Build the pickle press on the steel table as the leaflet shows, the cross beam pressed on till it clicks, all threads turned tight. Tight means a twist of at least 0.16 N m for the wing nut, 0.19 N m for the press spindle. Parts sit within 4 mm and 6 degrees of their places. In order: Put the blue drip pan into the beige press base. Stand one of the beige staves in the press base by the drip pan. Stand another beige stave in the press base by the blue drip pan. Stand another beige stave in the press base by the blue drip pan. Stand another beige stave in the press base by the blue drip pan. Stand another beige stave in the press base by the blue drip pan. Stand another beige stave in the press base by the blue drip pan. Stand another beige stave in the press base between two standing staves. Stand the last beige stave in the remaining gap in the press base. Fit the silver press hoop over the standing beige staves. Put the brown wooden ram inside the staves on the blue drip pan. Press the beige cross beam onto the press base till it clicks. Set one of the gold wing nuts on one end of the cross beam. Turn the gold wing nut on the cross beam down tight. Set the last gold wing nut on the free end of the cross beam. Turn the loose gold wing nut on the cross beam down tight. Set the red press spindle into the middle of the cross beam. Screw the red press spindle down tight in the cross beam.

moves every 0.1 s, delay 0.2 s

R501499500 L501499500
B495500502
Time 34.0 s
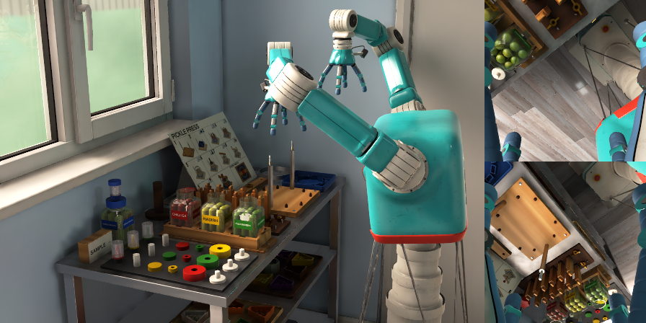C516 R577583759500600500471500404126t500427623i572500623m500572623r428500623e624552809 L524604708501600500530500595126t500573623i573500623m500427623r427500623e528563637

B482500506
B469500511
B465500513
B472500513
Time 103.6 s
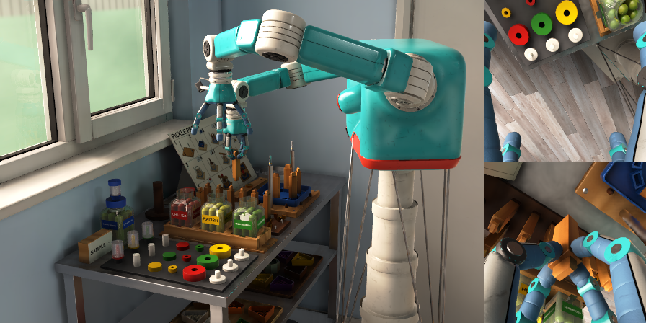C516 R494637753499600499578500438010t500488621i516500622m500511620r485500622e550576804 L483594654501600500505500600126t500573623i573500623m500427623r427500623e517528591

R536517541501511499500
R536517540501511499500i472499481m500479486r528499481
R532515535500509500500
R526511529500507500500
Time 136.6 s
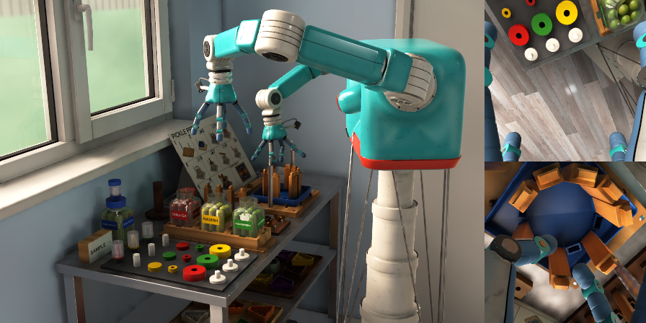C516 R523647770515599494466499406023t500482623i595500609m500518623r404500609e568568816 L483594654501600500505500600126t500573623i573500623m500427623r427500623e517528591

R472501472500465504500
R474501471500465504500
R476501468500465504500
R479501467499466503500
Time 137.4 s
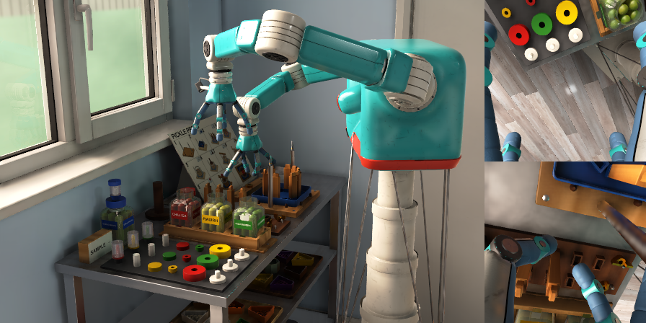C516 R500649743504600503566500425023t500482623i595500610m500518623r404500608e542577797 L483594654501600500505500600126t500573623i573500623m500427623r427500623e517528591

R491500471497475502500
R494500479498482501500
R497499487499490501500
R499499494500495501500
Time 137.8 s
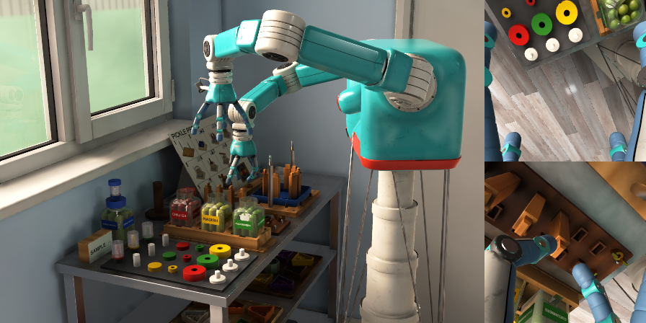C516 R495649731500600500589500455023t500482623i595500610m500518623r404500608e536579789 L483594654501600500505500600126t500573623i573500623m500427623r427500623e517528591

hold
R501499500
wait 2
R501505500
R501513500499501500500
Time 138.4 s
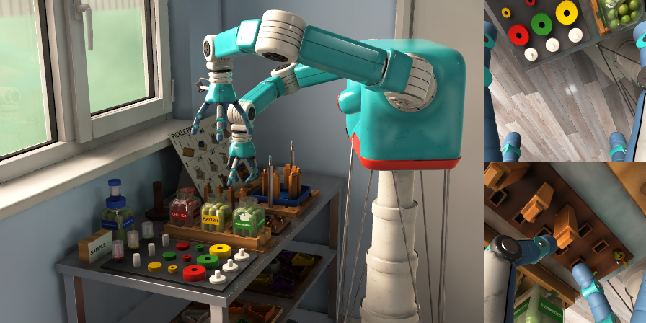C516 R495649729499600501591501459023t500482623i595500610m500518623r404500608e535579787 L483594654501600500505500600126t500573623i573500623m500427623r427500623e517528591

R502517500
R502518500
R501515500
R501511499t500504500m500496500
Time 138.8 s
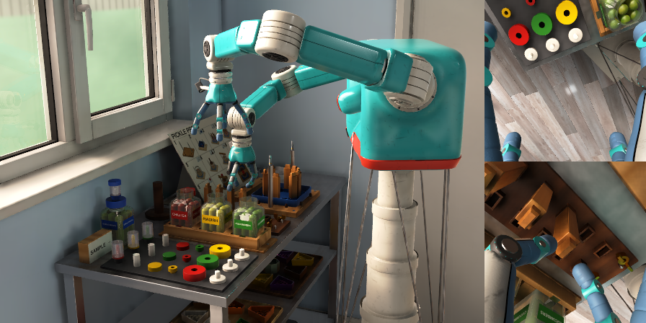C516 R495656729500600500591500459023t500482623i595500610m500518623r404500608e536583786 L483594654501600500505500600126t500573623i573500623m500427623r427500623e517528591

R501505500t500505500
Rt500505500m500495500
R500498500t500504498i501500499m500494497r501500501
R500498500t500512494i499500501m500483491r504500504
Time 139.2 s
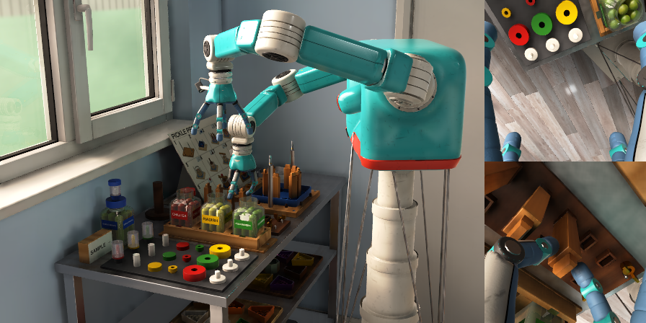C516 R495660729500600500591500459016t500485623i595500610m500516623r404500608e536585786 L483594654501600500505500600126t500573623i573500623m500427623r427500623e517528591

Rt500513493i495500504m500482490r505500504
Rt500515491i494500505m500479487r505500504
R501497500t500515491i494500505r505500504
R501492500i495500504r505500504
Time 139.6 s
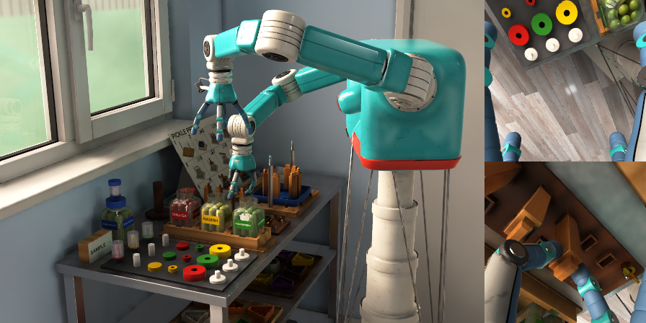C516 R495660729500600500591500459010t500488622i592500612m500512622r408500612e536585786 L483594654501600500505500600126t500573623i573500623m500427623r427500623e517528591

R501486500t500514492i496500503m500480488r506500504
R501482500i497500502r506500504e498488504
R501479500499500500500
R501469500499501500500r505500503
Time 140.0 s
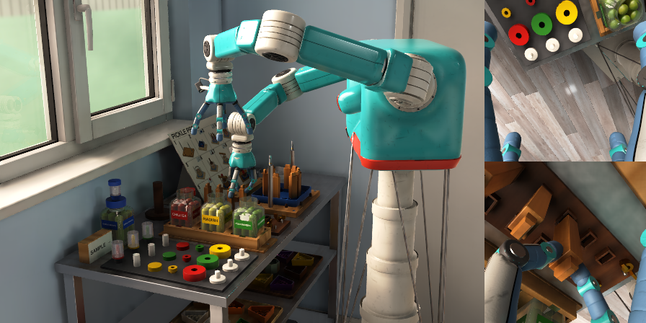C516 R495656729499600500591500459010t500488622i586500617m500512622r414500617e536582787 L483594654501600500505500600126t500573623i573500623m500427623r427500623e517528591

R504459499500503500500i499500501m500481489
R511450499500507500500
R520447500500512500500t500513492r503500501
R532454504500520500500
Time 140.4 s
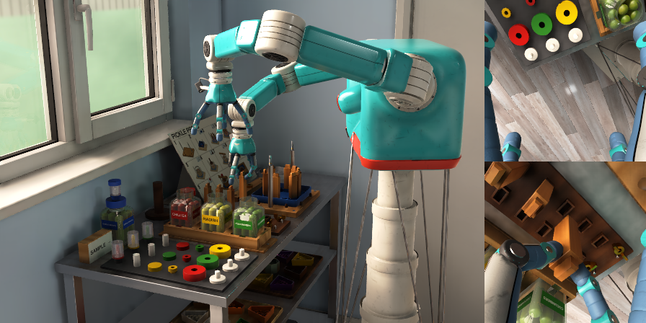C516 R496642729499600499590500456010t500489622i585500618m500512622r419500620e536573790 L483594654501600500505500600126t500573623i573500623m500427623r427500623e517528591

R542466507500528499500t500513493r502500501
R545483514500533499500r503500501
R543497521500535499500
R538506529500536499500m500482490
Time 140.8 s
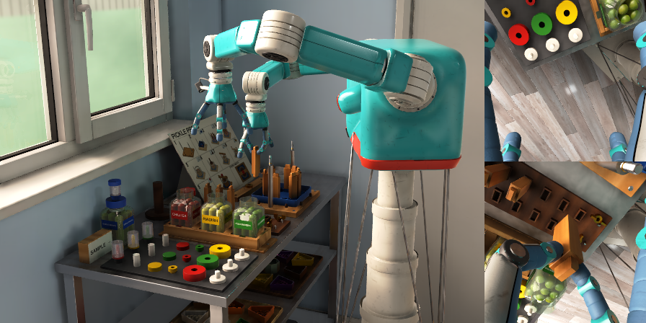C516 R511625731499600499570500428010t500488622i584500618m500512622r422500621e542567800 L483594654501600500505500600126t500573623i573500623m500427623r427500623e517528591

R533510536500535499500t500512493m500483490
R527515541500533499500e542491527
R520520540500529500500t500511494m500484491e540489523
R512526525501518500500e524502513
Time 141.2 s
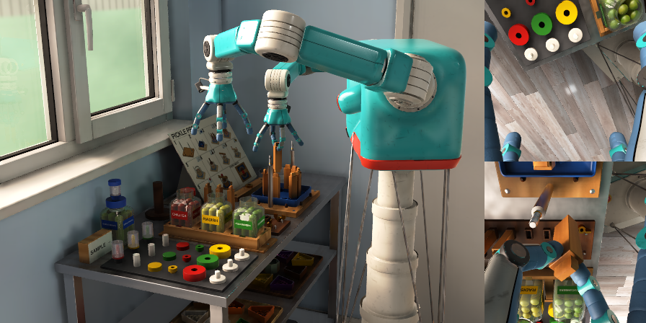C516 R527628745500600499524499403010t500488622i584500618m500512622r424500622e559564812 L483594654501600500505500600126t500573623i573500623m500427623r427500623e517528591

R505531508t500510494m500485492
R500533500
R500531500
R501522500
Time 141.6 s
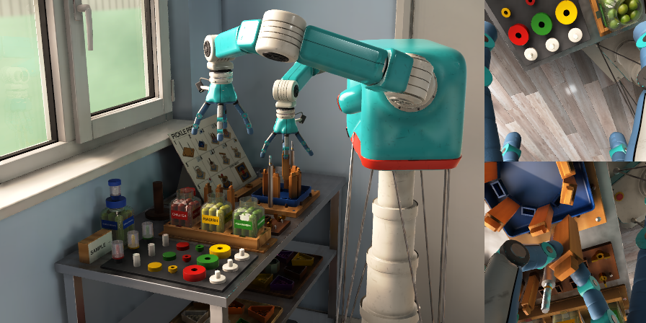C516 R531641754500600500502500400010t500488622i584500618m500512622r424500621e565569815 L483594654501600500505500600126t500573623i573500623m500427623r427500623e517528591

R502514500500500500500t500511494
R500506500m500484491
hold
hold
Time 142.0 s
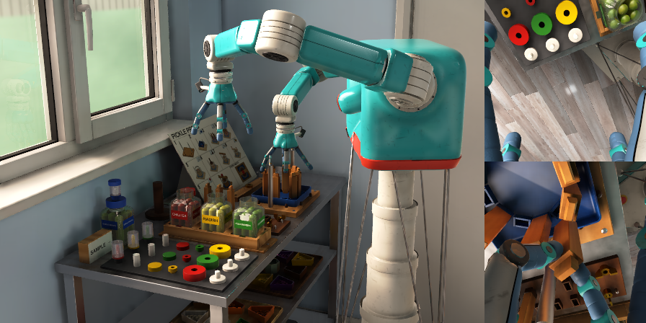C516 R531650754500600500502500400010t500488622i584500618m500512622r424500621e564573814 L483594654501600500505500600126t500573623i573500623m500427623r427500623e517528591

hold
R501501505499496501500
R501504509499493501500
R501505508499495501500
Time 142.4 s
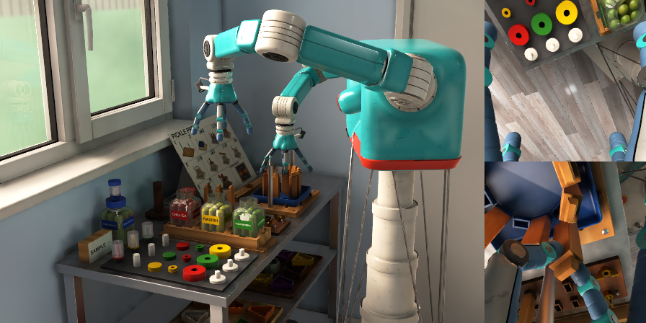C516 R531651755500600499504499400010t500488622i584500618m500512622r424500621e565573814 L483594654501600500505500600126t500573623i573500623m500427623r427500623e517528591

R500505505499497501500
R500505502
R501506500
R501509500
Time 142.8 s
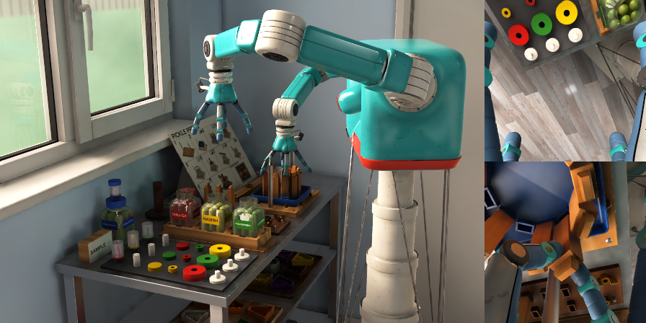C516 R530653757499600498510498400010t500488622i584500618m500512622r424500621e567573815 L483594654501600500505500600126t500573623i573500623m500427623r427500623e517528591

R501510500
R500506500
hold
hold
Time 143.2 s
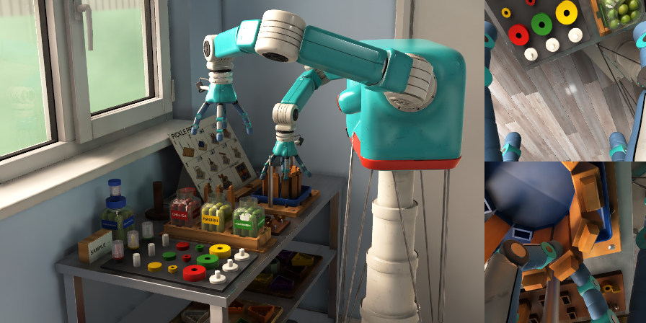C516 R530657757499600498510498400010t500488622i584500618m500512622r424500621e567575814 L483594654501600500505500600126t500573623i573500623m500427623r427500623e517528591

hold
Rt500506497m500492496
Rt500501500m500499500
Rt500499500m500501500
Rt500497500m500502500
Rt500496499m500503499
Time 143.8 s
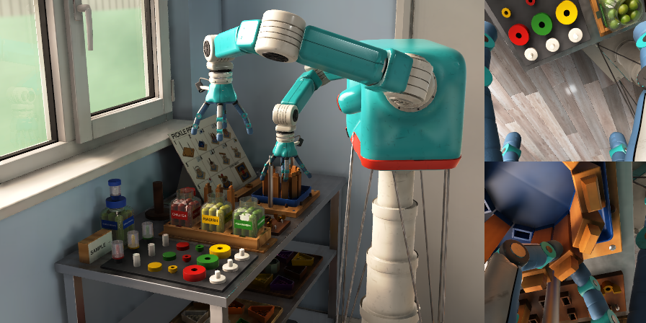C516 R530657757499600498510498400013t500488623i584500618m500514623r424500621e567575815 L483594654501600500505500600126t500573623i573500623m500427623r427500623e517528591

hold
Rt500498500i503500498m500502500r494500497
Rt500498501i505500496m500502501r487500493
R501496499i509500493r486500492
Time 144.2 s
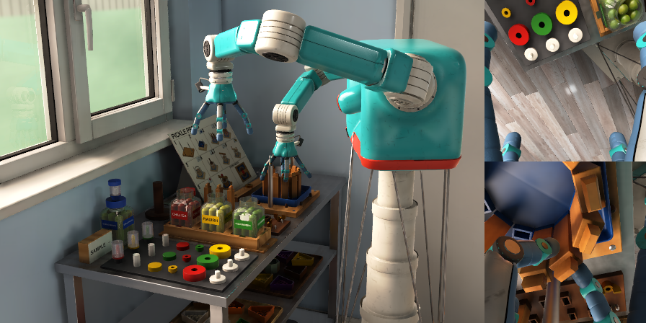C516 R530657757499600498510498400019t500484622i584500618m500516622r424500621e567575814 L483594654501600500505500600126t500573623i573500623m500427623r427500623e517528591

R501490499r487500491
R500483500t500499500r491500493
R500478500m500501500
R500470500
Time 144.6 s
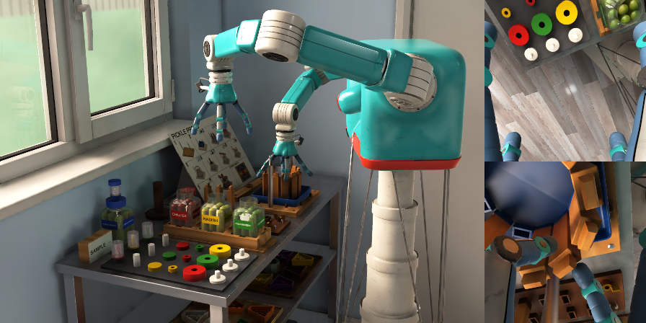C516 R531655757499600498510498400022t500482623i590500614m500518623r409500612e567573815 L483594654501600500505500600126t500573623i573500623m500427623r427500623e517528591

R498460499500498500500r498500498
R491453495500494500500i503500497
R482452490500488500500
R471465484501480499500
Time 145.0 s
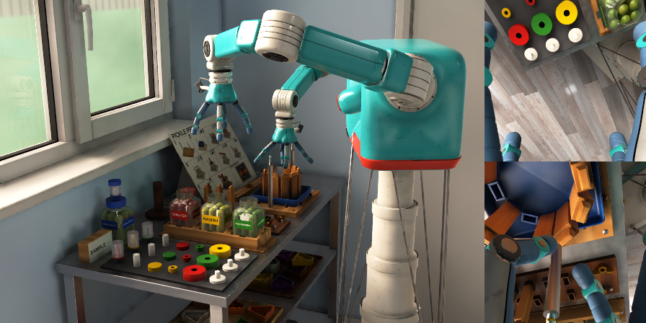C516 R529640757499600498512498401023t500481623i591500613m500518623r405500609e567564816 L483594654501600500505500600126t500573623i573500623m500427623r427500623e517528591

R461486478501473499500i504500497
R455506476500470500500
R455519476500470500500
R458526477501470500500i503500497
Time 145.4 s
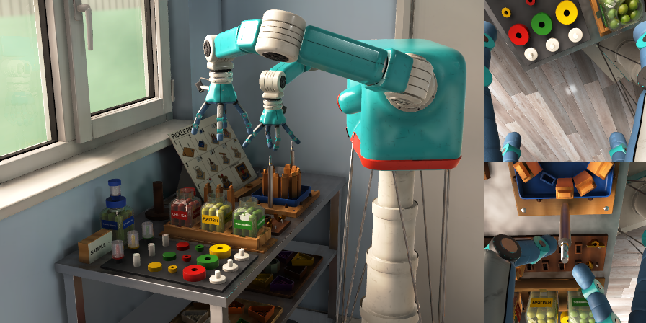C516 R515630749500600499544499410023t500481623i591500613m500518623r404500608e553566808 L483594654501600500505500600126t500573623i573500623m500427623r427500623e517528591

R460529478501471501500i503500497e468518466
R462528479500474501500
R467524482500477501500
R475518486500481501500
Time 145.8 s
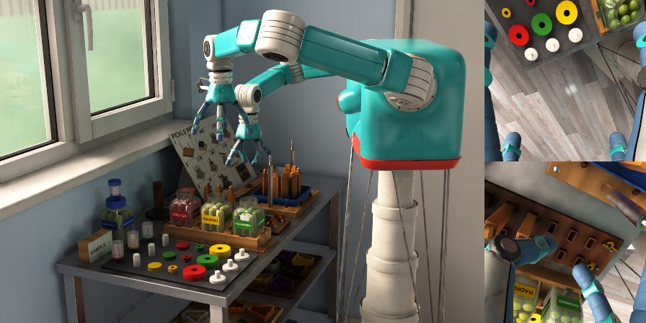C516 R496641739501600500578499437023t500481623i593500611m500518623r404500608e538574794 L483594654501600500505500600126t500573623i573500623m500427623r427500623e517528591

R483512491500487501500
R491506495500493501500
R497501498
hold
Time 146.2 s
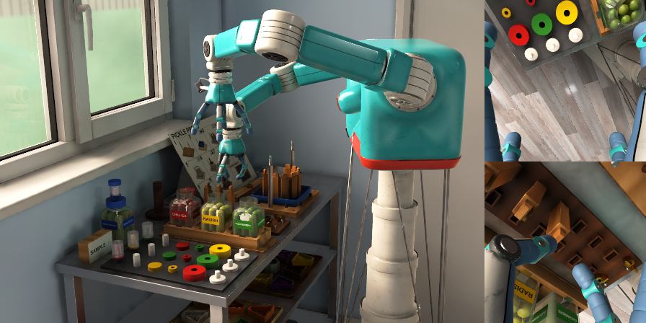C516 R486649733500600499591499458023t500481623i593500611m500518623r404500608e533578785 L483594654501600500505500600126t500573623i573500623m500427623r427500623e517528591

hold
R501505500
R501513501
R501518500
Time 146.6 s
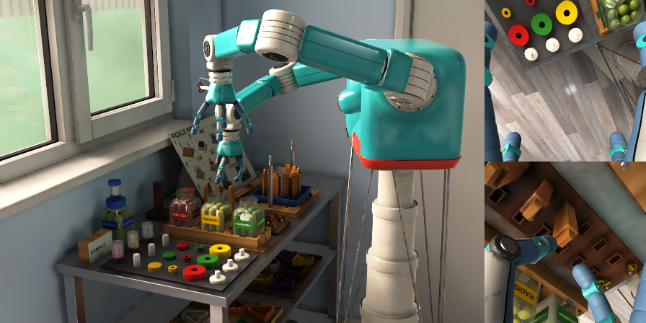C516 R485650733500600500591500459023t500481623i593500611m500518623r404500608e533578785 L483594654501600500505500600126t500573623i573500623m500427623r427500623e517528591

R501518500
R502514500
R501510500t500504500m500497500
R501505500m500496500
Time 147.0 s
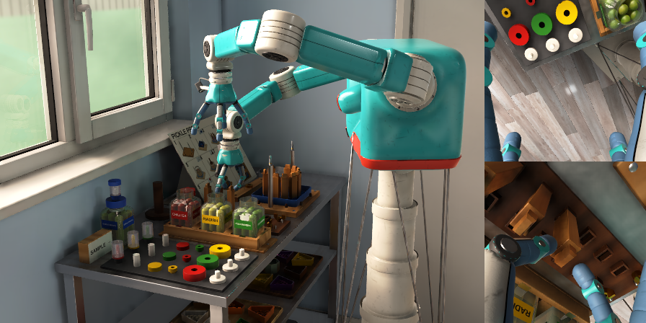C516 R486658733500600499591500459023t500481623i593500611m500518623r404500608e534583784 L483594654501600500505500600126t500573623i573500623m500427623r427500623e517528591

R500501501t500505500m500496500
Rt500501500m500499500
Rt500508496i502500498m500488494r501500501
Rt500501500i503500497m500498500r499500500
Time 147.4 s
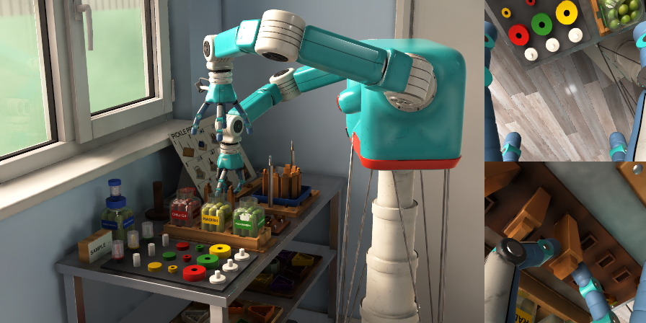C516 R485660733500600499591500459015t500486623i593500611m500515623r404500608e534584783 L483594654501600500505500600126t500573623i573500623m500427623r427500623e517528591

Rt500506497i502500498m500491496r500500501
R501497500t500514492i500500499m500480488r504500503
R501491500t500520487i497500502m500473480r505500504
R500485500t500518489i496500503m500476483r508500506
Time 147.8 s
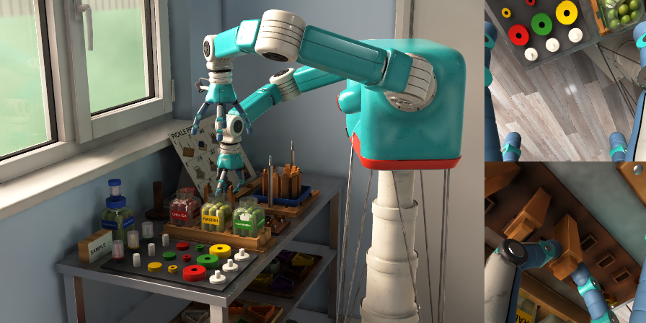C516 R485660733500600499591500459011t500488622i592500612m500512622r404500609e534584783 L483594654501600500505500600126t500573623i573500623m500427623r427500623e517528591

R501482500i497500502m500477484r505500504
R502479500i498500501m500477485r503500502
R505473505500503500500t500517490
R509466512500507501500t500516490i501500499r501500500
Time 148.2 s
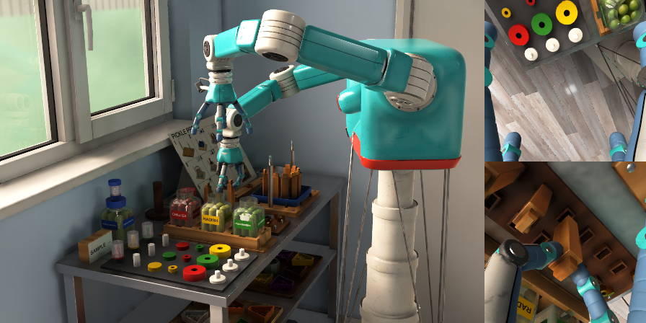C516 R486653734500600499591500459010t500489622i584500618m500512621r414500617e534580785 L483594654501600500505500600126t500573623i573500623m500427623r427500623e517528591

R518465523500514500500m500478485r503500501
R526467533500520500500t500515491m500478486r504500502
R530472539500523500500m500479487r506500503e530478537
R531477541500524499500r506500503e534475536
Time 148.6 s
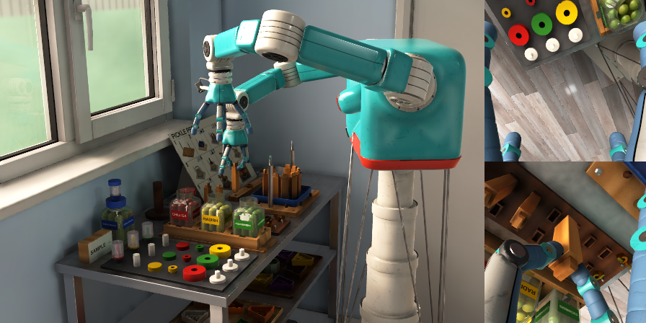C516 R493639743499600500581501442010t500489622i581500620m500512622r417500618e541572797 L483594654501600500505500600126t500573623i573500623m500427623r427500623e517528591

R533479543500525499500r505500503e539477534
R533482542500525500500r504500502e542480530
R533483543500525500500e545476527
R534485544500526499500
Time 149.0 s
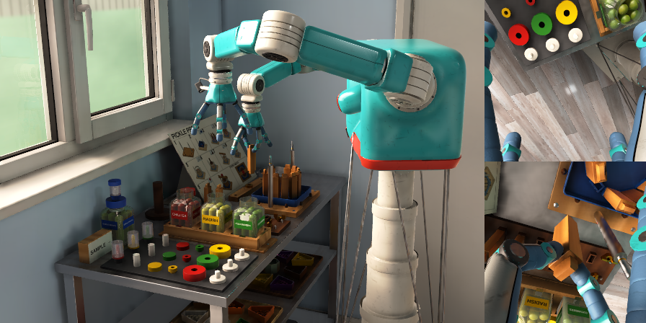C516 R506630761499600500554500416010t500489622i581500620m500512622r423500622e558562812 L483594654501600500505500600126t500573623i573500623m500427623r427500623e517528591

R534489544500526499500
R533495543500525500500t500514492m500480488
R529509537500521500500
R523523529500517500500
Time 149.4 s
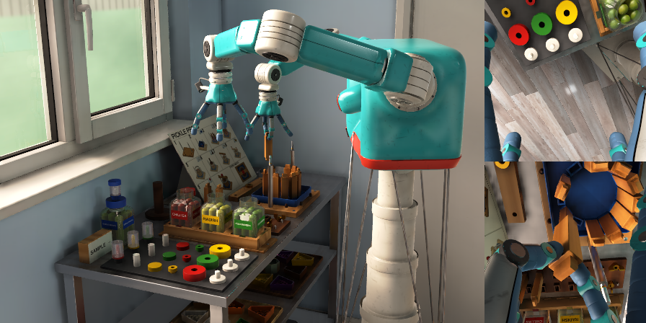C516 R521626781500600500518500402010t500489622i581500620m500512622r425500622e578550820 L483594654501600500505500600126t500573623i573500623m500427623r427500623e517528591

R512531516500510500500
R504533506m500481488
R501534501
R501531499t500513492m500481489
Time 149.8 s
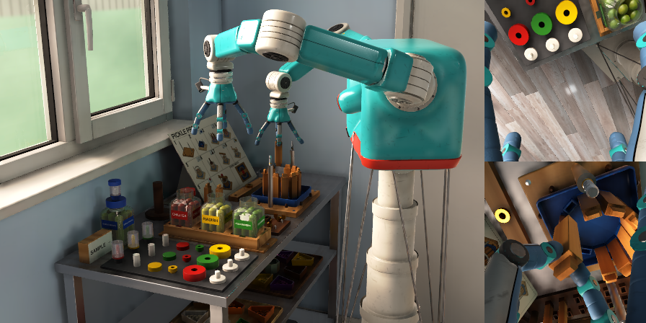C516 R527639789500600499501499400010t500488622i581500620m500512622r425500622e583551821 L483594654501600500505500600126t500573623i573500623m500427623r427500623e517528591

R501523499
R500513500
R500506500
hold
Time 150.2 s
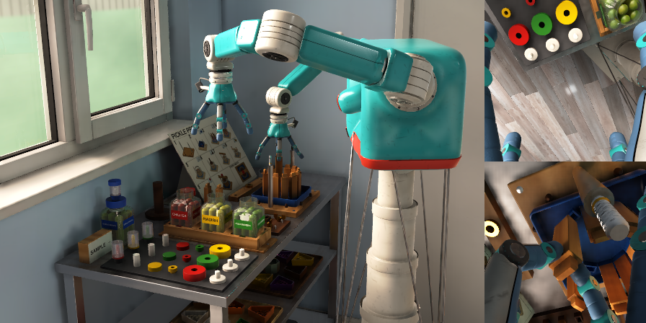C516 R527650789500600500501500400010t500489622i581500620m500512622r425500622e580558821 L483594654501600500505500600126t500573623i573500623m500427623r427500623e517528591

hold
hold
R502502494501496500500
R503506490501494500500
R502508492500496500500
